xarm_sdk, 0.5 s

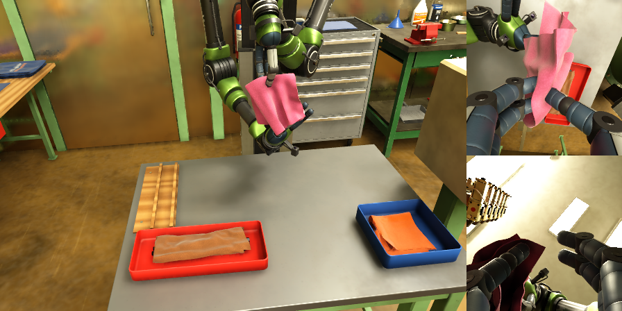R 520 59 1145, 38 51 77, -80 60 0, 30, tips 0 -25 146, 12 22 147, -12 22 147. L 549 -37 1250, 7 2 -100, 97 24 7, 1, tips 0 9 142, 12 -11 146, -12 -8 145. Base. Camera 1372 -87 1560, -84 -5 -54, -3 100 -4
right.set_servo_cartesian([520.3, 59.3, 1145.4, -0.1, 39.8, 53.3])
right.set_gripper_position(202)
right.move_thumb(0.0, -24.9, 146.0)
right.move_index(11.5, 22.0, 146.9)
right.move_middle(-11.5, 22.2, 146.6)
left.set_servo_cartesian([548.9, -36.7, 1249.6, 175.9, 0.0, 103.7])
left.set_gripper_position(7)
left.move_thumb(0.0, 8.5, 142.5)
left.move_index(11.5, -11.0, 145.7)
left.move_middle(-11.5, -8.4, 144.6)
base.move(0.0, 0.0, 0.0)

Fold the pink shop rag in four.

right.set_servo_cartesian([515.0, 71.7, 1127.3, -0.1, 40.0, 52.4])
right.set_gripper_position(260)
right.move_thumb(0.0, -28.6, 145.7)
right.move_index(11.5, 27.2, 146.9)
right.move_middle(-11.5, 27.4, 146.7)
left.set_servo_cartesian([548.9, -37.2, 1250.8, 175.8, 0.0, 103.7])
left.set_gripper_position(0)
left.move_thumb(0.0, -7.5, 134.3)
left.move_index(11.5, 5.0, 138.7)
left.move_middle(-11.5, 4.2, 138.7)
base.move(0.2, -0.1, 0.0)
